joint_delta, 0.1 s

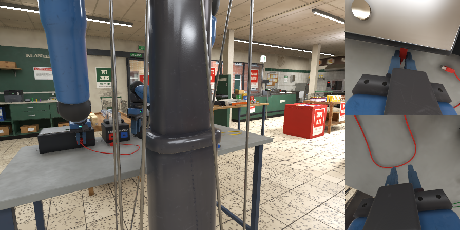R joints -20 5 105 2 -104 -24, 452 -70 98, 7 7 -100, 71 -71 0, 28. L joints -5 13 82 -2 -75 5, 594 182 44, 34 0 -94, 0 -100 -1, 16. Torso joints 803. Base. Camera -472 221 320, 86 -48 -15, -49 -87 -1

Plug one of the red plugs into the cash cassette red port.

L499500501500498501516 B500500500
